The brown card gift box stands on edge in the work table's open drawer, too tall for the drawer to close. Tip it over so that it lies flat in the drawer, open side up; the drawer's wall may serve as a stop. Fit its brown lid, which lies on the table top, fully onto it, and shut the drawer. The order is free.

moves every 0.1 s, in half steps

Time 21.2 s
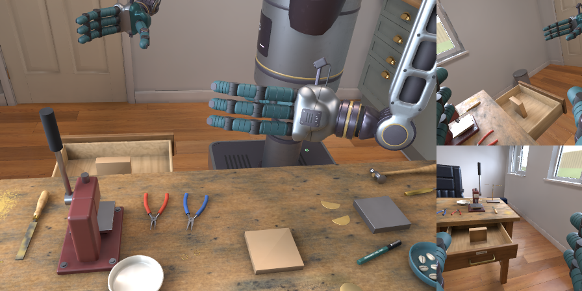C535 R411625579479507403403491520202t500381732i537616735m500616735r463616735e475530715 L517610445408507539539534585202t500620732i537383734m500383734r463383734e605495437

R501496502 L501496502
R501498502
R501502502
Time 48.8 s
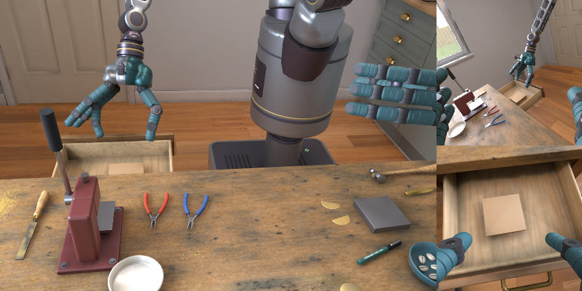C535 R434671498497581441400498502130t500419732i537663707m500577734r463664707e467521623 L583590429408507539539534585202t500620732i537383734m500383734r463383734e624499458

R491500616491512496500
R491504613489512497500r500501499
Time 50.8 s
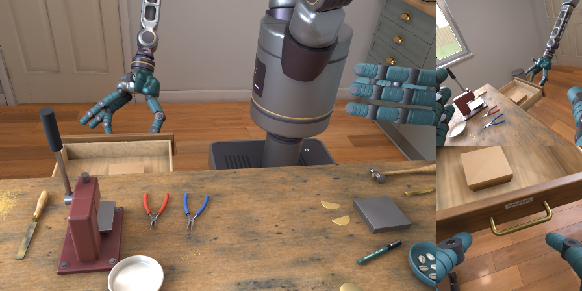C535 R432693524489574434402501517130t500419732i537664707m500577734r463664706e457545655 L582590429408507539539534585202t500620732i537383734m500383734r463383734e624499458

R510496447
R512496434
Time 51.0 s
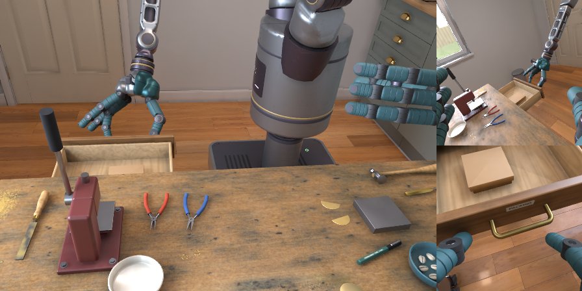C535 R432693519489574434401501516129t500420732i537664707m500577734r463664706e457545650 L582590430408507539539534585202t500620732i537383734m500383734r463383734e623499458

R513496422
R515496409t500500499
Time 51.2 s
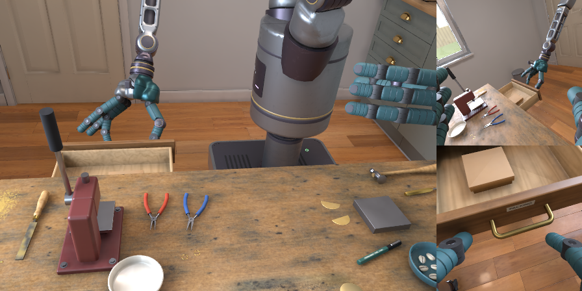C535 R433693511490574434401501516129t500420732i537664707m500577734r463664706e457546643 L582590429408507539539534585202t500620732i537383734m500383734r463383734e623499458

R515494402
R516494399
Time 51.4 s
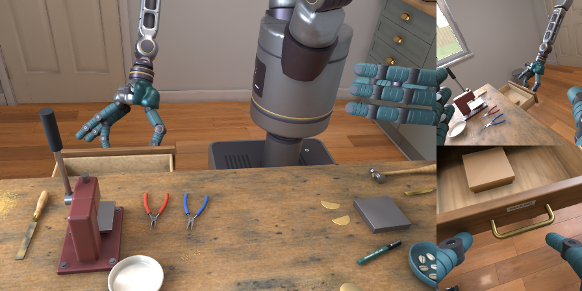C535 R435693501490574434401501516129t500420732i537664707m500577734r463664706e458546633 L582590429408507539539534585202t500620732i537383734m500383734r463383734e623499458

R518494398499504503500
R518494398t500499500
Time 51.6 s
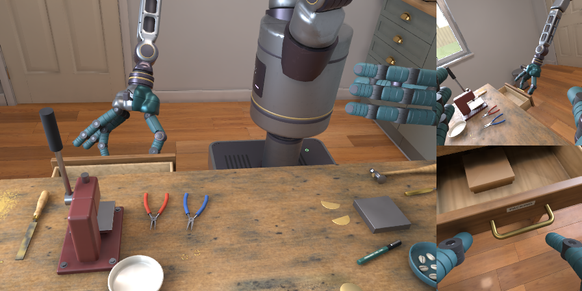C535 R436693491490574434401501516129t500420731i537664707m500577734r463664706e460546623 L582590429408508539539534585202t500620732i537383734m500383734r463383734e623499458

R516494399
R515492405
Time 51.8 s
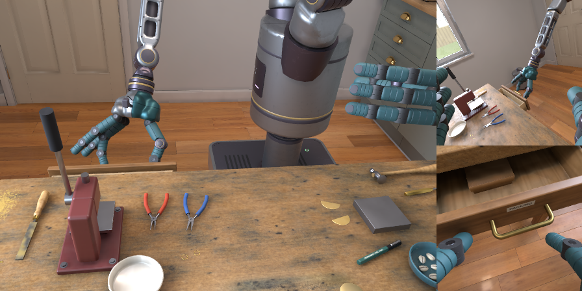C535 R438693480490574434401501516129t500420731i537664707m500577734r463664706e462547613 L582590429408508539539534585202t500620732i537383734m500383734r463383734e623499459

R514492412
R512492427
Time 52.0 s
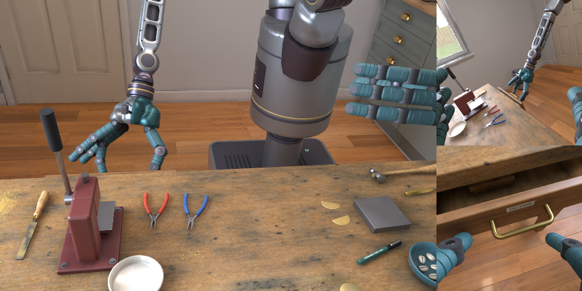C535 R439693471490574434401501516129t500420731i537664707m500577734r463664706e465547604 L582590429408508539539534585202t500620732i537383734m500383734r463383734e623499459

R512494439t500499501
R509494453
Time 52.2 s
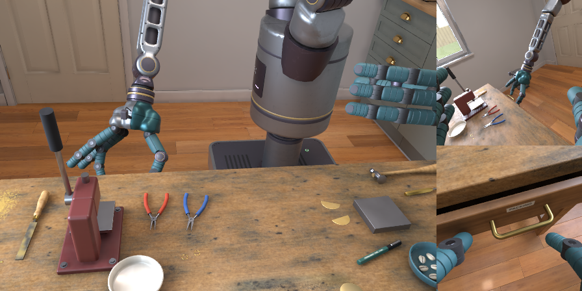C535 R440693465489575434401501517129t500420732i537664707m500577734r463664706e468548598 L582590429408507539539534585202t500620732i537383734m500383734r463383734e623499459

R506494464
R503496475t500498500
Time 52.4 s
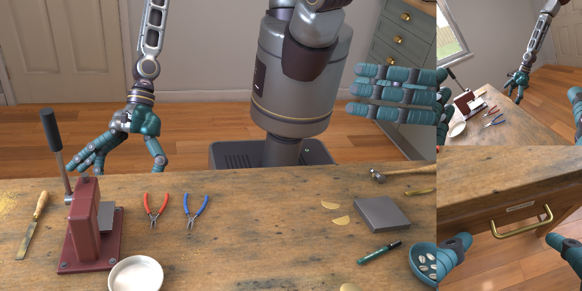C535 R440693460489575434401500517129t500420732i537664707m500577734r463664706e470548594 L583590429408507539539534585202t500620732i537383734m500383734r463383734e623499459

R505496481
R504496484
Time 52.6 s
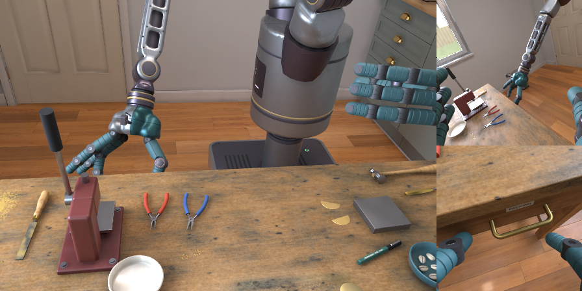C535 R441693458489574434401500517130t500419732i537664707m500577734r463664706e471549592 L583590429408507539539534585202t500620732i537383734m500383734r463383734e623499459

R504496484
hold
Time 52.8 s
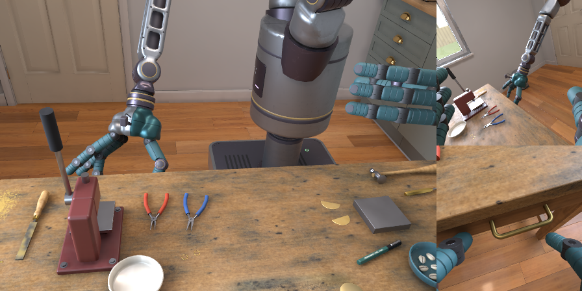C535 R441693457489574434401500517129t500420732i537664707m500577734r463664706e472549591 L583590429408507539539534585202t500620732i537383734m500383734r463383734e623499459

hold
hold
